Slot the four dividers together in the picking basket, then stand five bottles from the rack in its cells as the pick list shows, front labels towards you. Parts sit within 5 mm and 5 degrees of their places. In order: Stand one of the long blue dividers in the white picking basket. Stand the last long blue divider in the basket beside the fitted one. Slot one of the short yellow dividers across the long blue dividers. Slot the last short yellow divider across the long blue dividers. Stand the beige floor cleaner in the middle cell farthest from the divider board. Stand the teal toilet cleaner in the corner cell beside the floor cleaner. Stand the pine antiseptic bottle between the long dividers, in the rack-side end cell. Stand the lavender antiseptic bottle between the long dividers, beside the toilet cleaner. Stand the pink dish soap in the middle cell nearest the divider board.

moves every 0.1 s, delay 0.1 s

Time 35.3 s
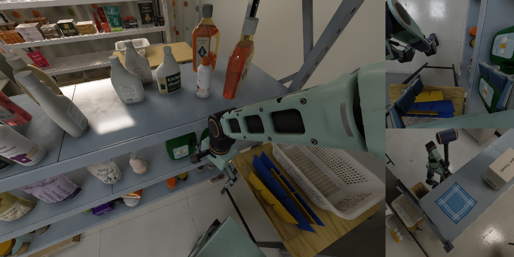C550 R518632305499600500435499576138e543501247 E550551

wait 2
R501500500500499500500
R504501500500498500500
R506501500499497500500
R508502499499496500500
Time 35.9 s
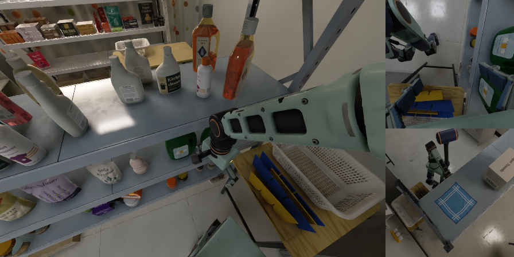C550 R519632305499600500434499575138e543501247 E550551

R511502499499495500500e507501502
R513502499498494499500e509501503
R515502498498492499500e509501503
R517503498498491500500e510501502
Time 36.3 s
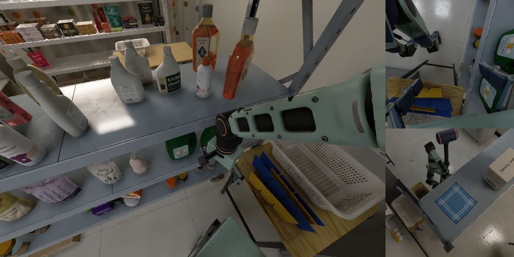C550 R524633305500600498427502569138e546501248 E550551

R519503497498490501500e511502502
R521503497498489501500e513502501
R521502496498489500500e514502501
R522502495498488500500e515502500
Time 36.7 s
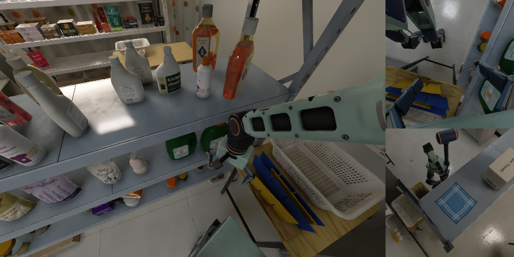C550 R532634304499600495417502556138e551502249 E550551

R524502495498487501500e516503499
R525502494498486502500e517503497
R526501494498486502500e518503495
R526501493498486502500e519503494
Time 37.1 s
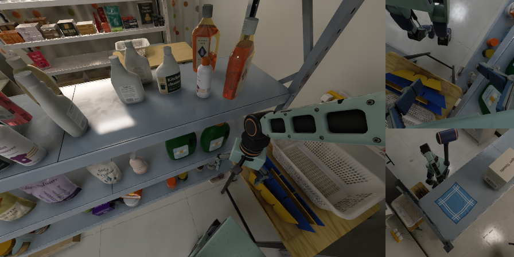C550 R543635301499600492408502538138e558503248 E550551

R526500493499485503500e519503492
R526499492499485503500e518502489
R527499491500484502500e518502487
R526498490501484502500e518502485
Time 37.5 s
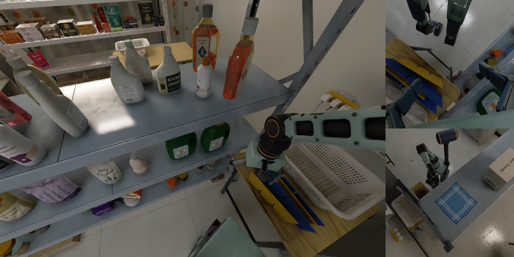C550 R554635298496599490401498516138e566504244 E550551

R526497489501484503500e517502483
R526497489501485503500e515503481
R526496490501485502500e514504480
R525496489502485501500e512503479
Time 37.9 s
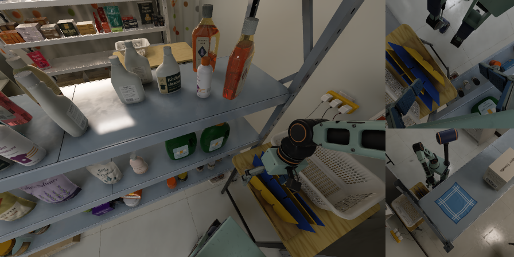C550 R565633294494599491401493492138e574505236 E550551

R525495488502485501500e510502478
R524495488502486500500e508502478
R523495488503487500500
R523495488503487500500
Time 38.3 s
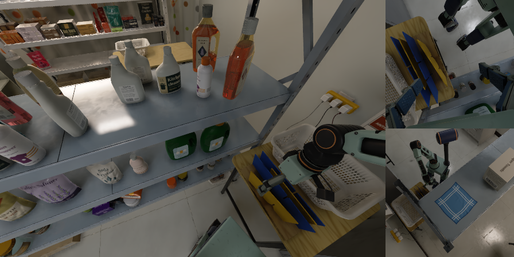C550 R577631288495600494406493467138e579506223 E550551

R521494488502488499500
R520494488502489499500
R518494488502490499500
R517495488502491499500e498501483
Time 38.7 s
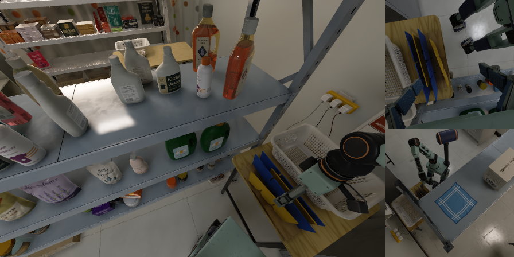C550 R586628283496600497413495450138e581508213 E550551

R515495489501491498500e496500486
R513495491501492498500e496500487
R511496491501494498500e496501488
R510497492501495498500e496501490
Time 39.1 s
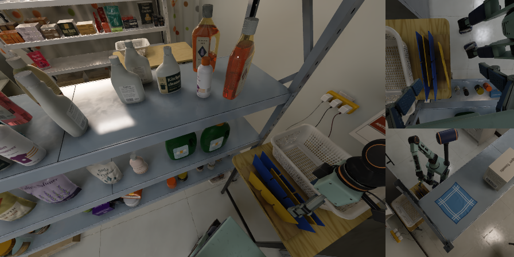C550 R592627279498600499419498441138e579508208 E550551

R508497494500495499500e497500492
R506497496500497499500e498500495
R505498497500498499500e498500496
Re499500498
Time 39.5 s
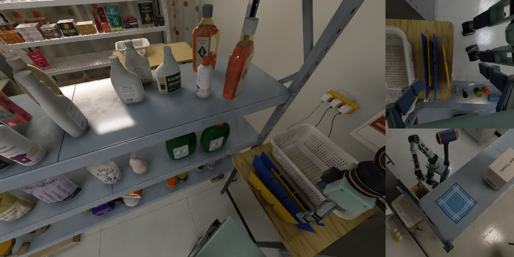C550 R595625276500600500423500436138e578508204 E550551

hold
R500500500
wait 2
E503497
E519479
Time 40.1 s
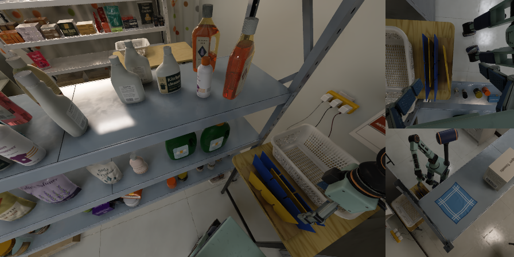C550 R595625276500600500423500436138e578508204 E550551

E544450
E568423
E577412
E566425
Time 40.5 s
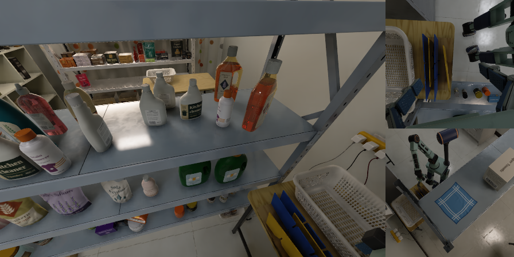C538 R602629254500600500412500452138e571512186 E561538

E542453
hold
hold
hold
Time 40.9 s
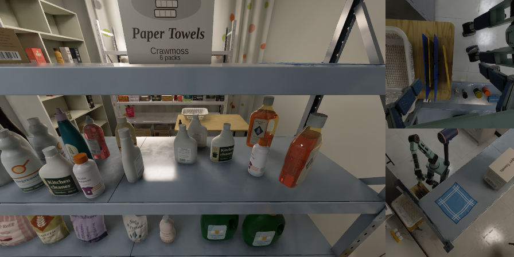C526 R605634233500600500405500469138e562517172 E571526

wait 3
E497500
E480504
E453509
E420516
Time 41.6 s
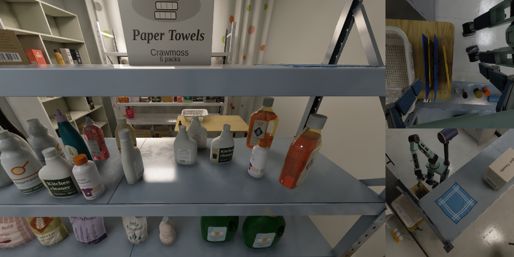C526 R604634234500600500406500467138e563517173 E570526

E389522
E366527
E353530
E351530
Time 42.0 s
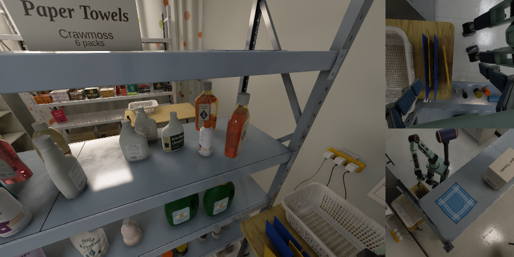C530 R592632278500600500427500431138e579515205 E546531

E361528
E382524
E410518
E445511
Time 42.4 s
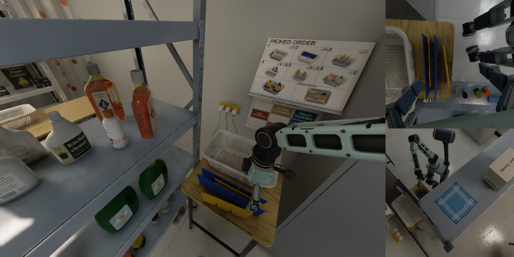C537 R547629324500600500480500402138e578513257 E511538

hold
hold
hold
hold
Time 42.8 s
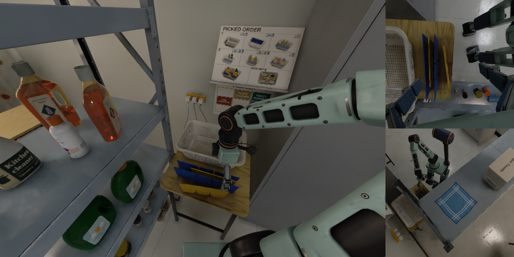C540 R528629332500600500499500400138e572512272 E500540

hold
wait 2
B496504497
B489511492
B481518485
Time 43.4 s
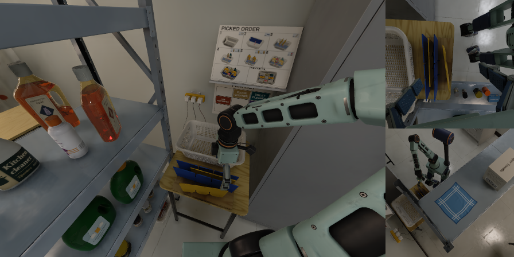C540 R527629332500600500499500400138e572512272 E500540

B474525480
B470530477
B468532476
B468532475
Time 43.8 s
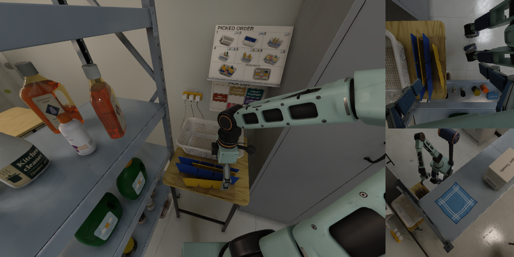C540 R527629332500600500499500400138e573512274 E500540

B470529477
B475524480
B481518485
B490510492
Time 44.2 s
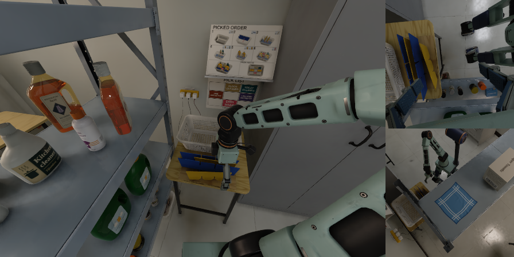C540 R528629332501600500499500400138e572512272 E500540

B498505496
B509506493
B521513484
B531521476
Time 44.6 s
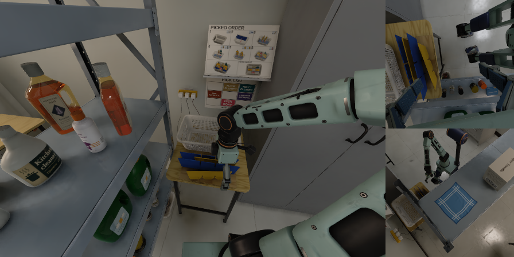C540 R527629332500600500499500400138e571512272 E500540

B539526469
B543529466
B543529465
B540528467
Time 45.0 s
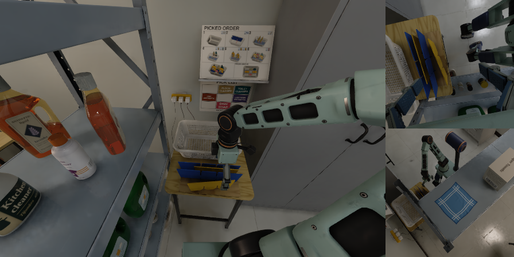C540 R527629332500600500499500400138e573512270 E500540

B534523472
B525517480
B513509490
hold
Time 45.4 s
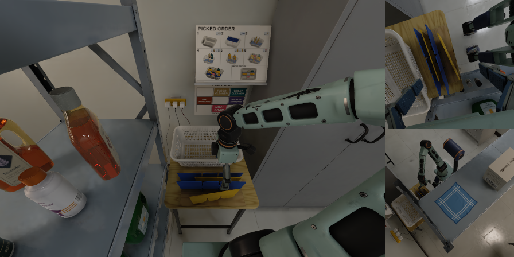C540 R528629332500600500499500400138e572512271 E500540

hold
hold
hold
hold
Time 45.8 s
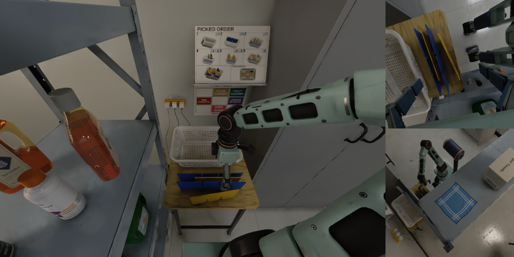C540 R528629332500600500499500400138e571512272 E500540

R499504502500500500460
R499510505500500500460
R497520510500500500460
R495529514500500500460
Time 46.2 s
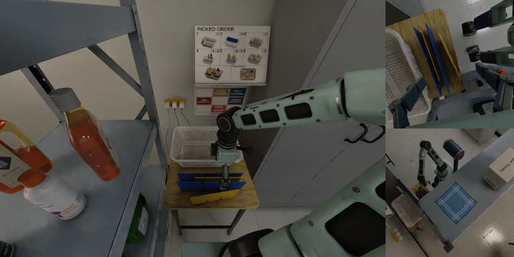C540 R527632334500600500499500400120e571512274 E500540

R493537518500500500460
R493542521501500500460
R494543523501500500460e502525549
R494544522501500500460e502529547
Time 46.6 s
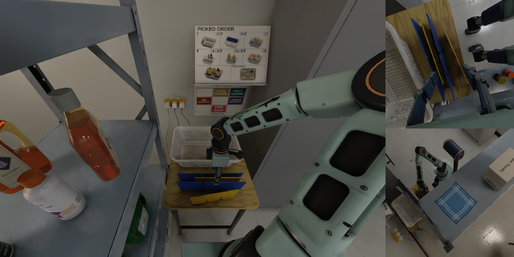C540 R525648342500600499499499400063e569518293 E500540

R495544517501500500460
R496540511
R497531506
R499520503
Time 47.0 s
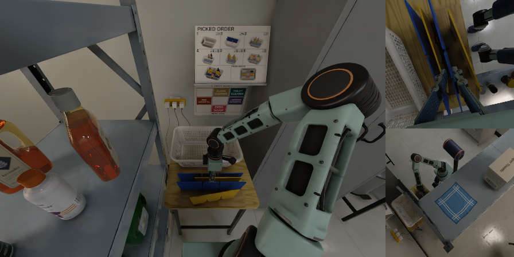C540 R523668348500600499499499400016e568532314 E500540

R500510500
hold
R500500500
hold
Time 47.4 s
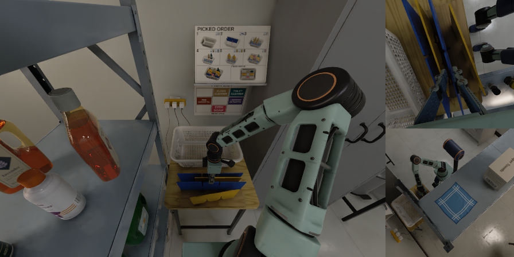C540 R523670348500600500499500400016e568533316 E500540

R500501500
R500503500
R501507500
R502513500500499501500
R502517500
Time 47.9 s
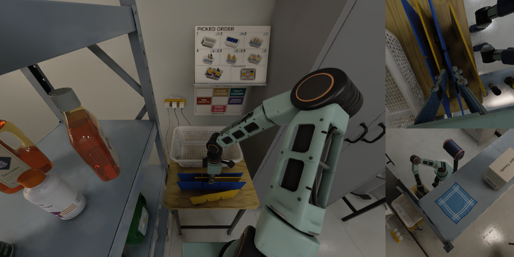C540 R523673348500600500499500400016e568535318 E500540

R502515500
R501510500
R500504500
hold
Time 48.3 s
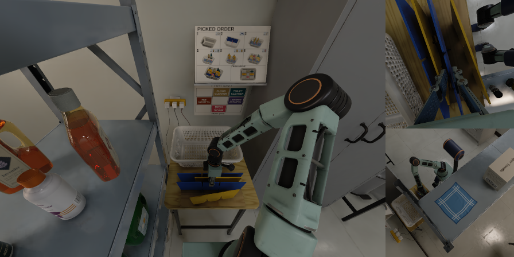C540 R523678348499600500500500400016e568538320 E500540

hold
R500500500500500500484
hold
hold
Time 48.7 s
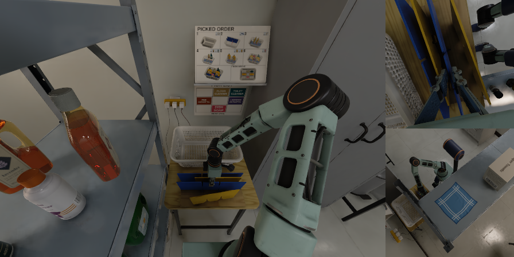C540 R523678348499600500500500400009e567538320 E500540

hold
hold
hold
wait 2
R500495500
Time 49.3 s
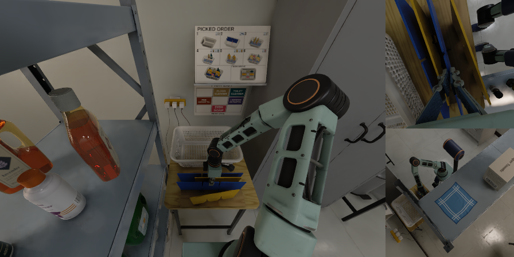C540 R523678348499600500500500400004e567538320 E500540

R500488500
R501476500e505486485
R501465500e507481477
R501457500e506477471
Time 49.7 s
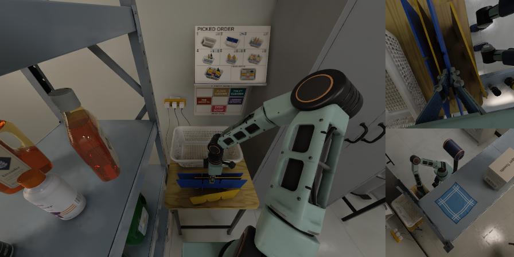C540 R524671348500600500500500400004e568534316 E500540

R500451500500500500500e505476467
R500448500e504477466
R500451502e502480469
R500457509e501487478
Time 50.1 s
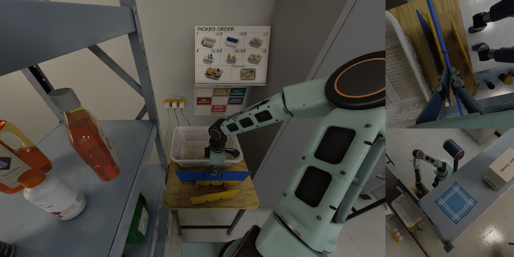C540 R524650348500600501500501400004e570523302 E500540

R499466517e501496491
R498479529e501506508
R498489540e501515523
R498497548e499520532
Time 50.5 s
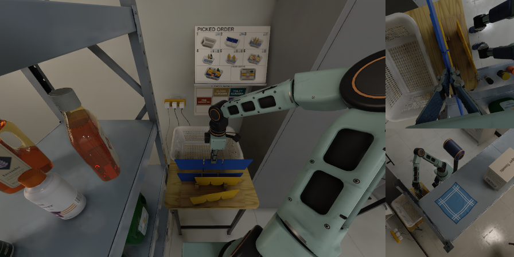C540 R523637358500600500500500400004e571521298 E500540

R498500551e497523534
R497502551501500499500e494525533
R497502551e491526533
R498502552e489526532
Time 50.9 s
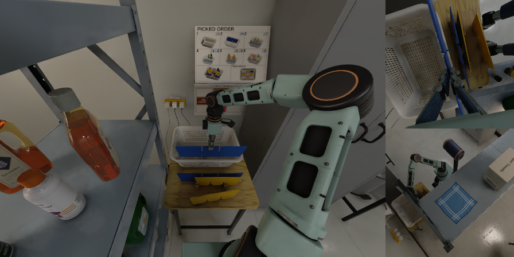C540 R522637380500600499500499400004e570531313 E500540

R498502552e487527531
R498502551e483529530
R498503552e479530529
R498504550e477532528
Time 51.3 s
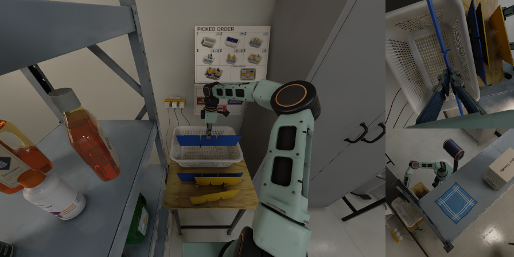C540 R521637402500600499500499400004e564544327 E500540

R498506548502501499500
R498512540
R498518532
R499525523
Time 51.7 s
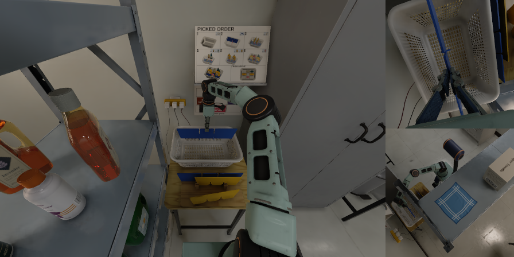C540 R520642421500600499500499400004e552559339 E500540

R499532515501500500500
R500538508
R501541503
R500541501
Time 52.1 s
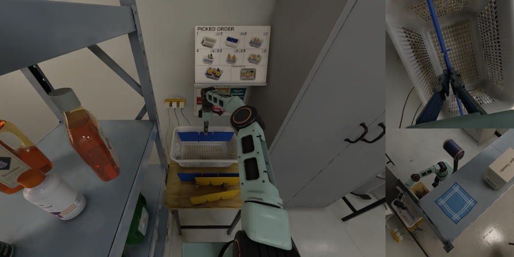C540 R519657427500600500500500400004e546571344 E500540

R500538500
R500528500
R500516500e502510501
R500507500e502507501
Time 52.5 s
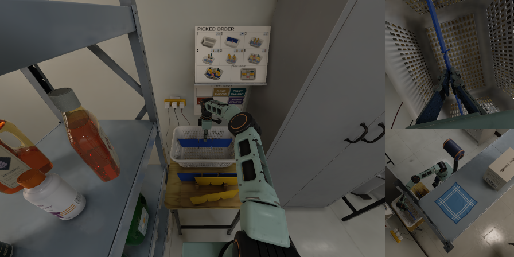C540 R520671427500600500500500400004e546579345 E500540

hold
R500500500
hold
hold
R499502500
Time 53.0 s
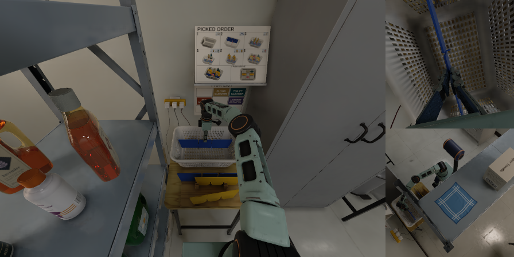C540 R520672427500600500500500400004e546581346 E500540

R498505500
R496509501
R496511502
R497512501
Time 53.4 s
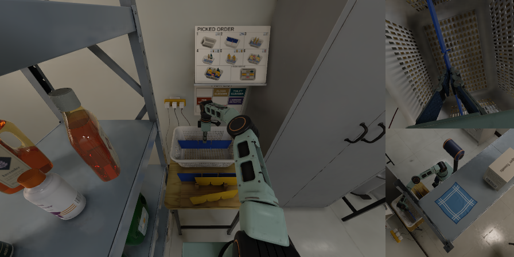C540 R518675427500600500500500400004e545582346 E500540

R499510500
R500508500500499500500
R500505500
hold
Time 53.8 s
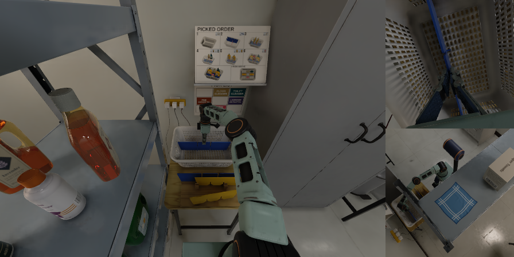C540 R518679427499600500500500400004e544586346 E500540

hold
R500502500500500499514
hold
hold
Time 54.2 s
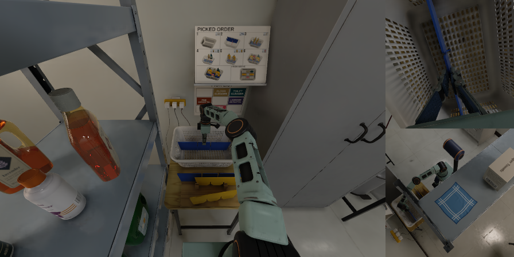C540 R518680427499600500500500400012e544586346 E500540

hold
R500499500
R500495500
R500489500
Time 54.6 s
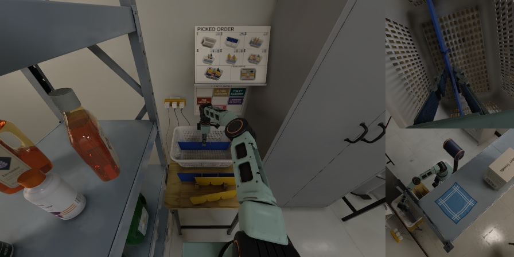C540 R518679427500600500500500400020e544585346 E500540

R501478500
R501469500
R500459500
R500455499499500500495
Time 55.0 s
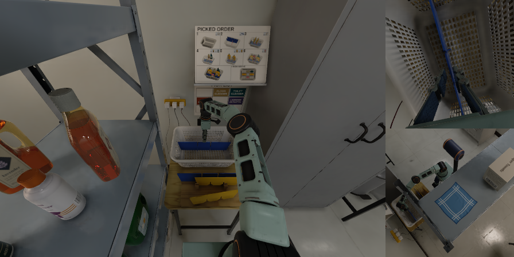C540 R518669427500600501500501400020e545580346 E500540

R501458494e507476493
R501466487e515473490
R502478477500500500500e523469487
R502489467e528467483
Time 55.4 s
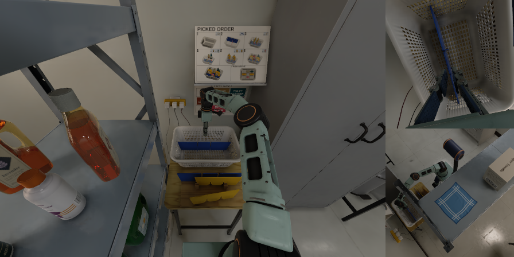C540 R518652423500600500500500400015e548569343 E500540

R504499459e529468480
R504504454e528470478
R504506451499500500500e524473478
R503507451e520475478
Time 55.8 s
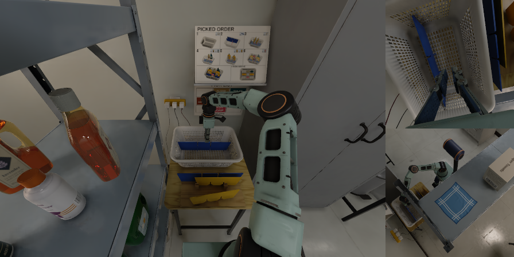C540 R520652404501600501500501400015e561554334 E500540

R503507452e516477478
R504507451e514478478
R504507452e511479479
R503508454e508481481
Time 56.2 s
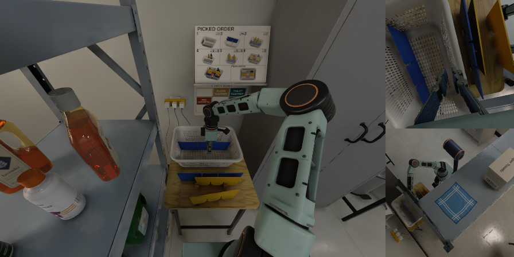C540 R522655380501600501500501400015e569540321 E500540

R502513460e506488486
R502519467e503495493
R502525477e501502501
R501526485e500507507
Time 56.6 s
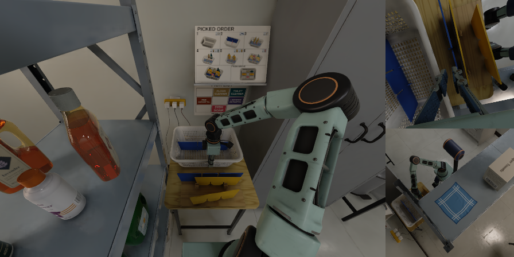C540 R523662366501600500500500400015e570536317 E500540

R500521490e500508508
R500514494
R501507497
R500502499
